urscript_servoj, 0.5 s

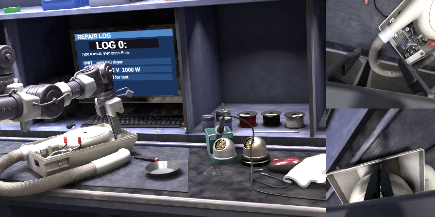R joints 76 10 -2 23 -14 -90 39, 753 -323 978, 15 -10 -98, -55 -83 0, 5. L joints 133 -14 -134 83 -37 47 -167, 508 -79 1078, 0 0 -100, 0 -100 0, 104. Torso joints 739. Camera -829 -1183 1507, 89 38 -24, 37 -92 -10
servoj([1.3314, 0.1741, -0.0376, 0.4081, -0.2454, -1.5771, 0.6780]) # right
rq_move(242) # right
servoj([2.3251, -0.2481, -2.3391, 1.4471, -0.6472, 0.8254, -2.9075]) # left
rq_move(0) # left
set_torso([0.739])

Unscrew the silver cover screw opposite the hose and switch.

servoj([1.3878, 0.1914, 0.0014, 0.2837, -0.3139, -1.5070, 0.4033]) # right
rq_move(255) # right
servoj([2.3235, -0.2500, -2.3400, 1.4447, -0.6470, 0.8258, -2.9080]) # left
